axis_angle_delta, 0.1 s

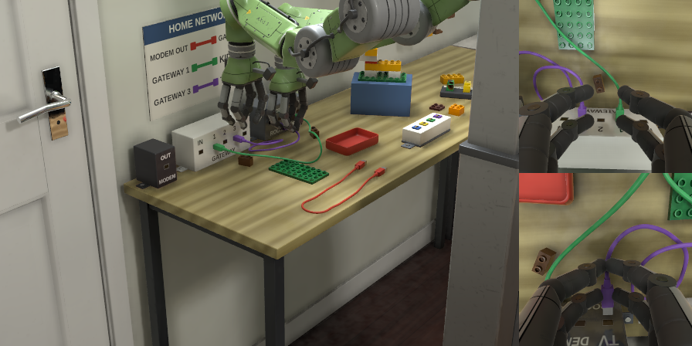R 514 -87 54, -3 0 -100, 2 100 0, 0, tips 18 -5 148, 18 7 146, -18 14 146, -18 -10 145. L 506 82 121, 1 0 -100, -2 100 0, 24, tips 18 20 147, 18 -20 147, -18 -20 147, -18 20 147. Base. Camera -664 1298 756, 62 -67 -42, -74 -67 -2

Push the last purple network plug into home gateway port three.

right position: 0.7 0.0 0.0; rotation: 0.22 0.96 -0.18 0.1; thumb: 0.1 3.7 -2.8; index: 0.0 -4.6 -3.8; middle: 0.0 -4.6 -3.4; ring: 0.0 4.3 -3.4
left position: 0.0 0.0 0.0; gripper: 2.4; thumb: 0.0 0.0 0.0; index: 0.0 0.0 0.0; middle: 0.0 0.0 0.0; ring: 0.0 0.1 0.0
base: 0.0 0.0 0.0
